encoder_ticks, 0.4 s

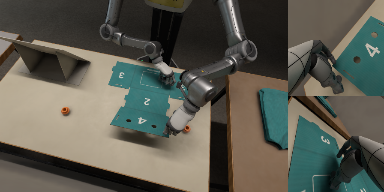R joints 30 17 -72 109 1 -52 26, 470 153 15, 31 18 -94, 38 88 29, 27, tips 15 21 122, 17 82 123, 7 47 81, -11 44 72. L joints 49 43 -42 89 48 -63 27, 772 231 141, 3 -4 -100, -95 32 -4, 23, tips 15 -20 122, 18 -72 122, 7 -47 80, -11 -43 71. Torso joints 730. Base. Camera 989 160 797, -44 -13 -89, -33 94 3
2393,2239,1223,3291,2062,1452,2343,27,15,21,122,17,82,123,7,47,81,-11,44,72,2600,2542,1571,3062,2595,1335,2359,23,15,-20,122,18,-72,122,7,-47,80,-11,-43,71,730,0,0,2048

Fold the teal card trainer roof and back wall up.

2375,2238,1225,3268,2044,1490,2344,36,13,13,125,16,82,123,7,47,81,-11,44,72,2638,2510,1626,2820,2871,1371,2154,27,14,-19,122,16,-81,124,7,-47,80,-11,-44,71,729,0,0,2048
